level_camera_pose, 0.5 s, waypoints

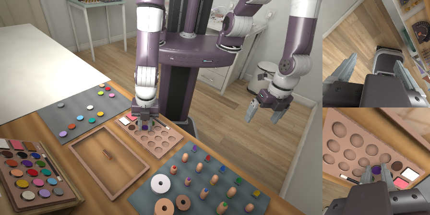R -23 503 468, 0 100 1, -100 0 -2, 24. L 416 440 481, 0 100 0, -100 0 -2, 94. Base. Camera 1265, 5 65 76, 100 -8 0
R494626367500600501400500498024 L604610370500600500400500498094 B500500500

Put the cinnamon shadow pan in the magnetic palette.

R494624367500600501400500498035
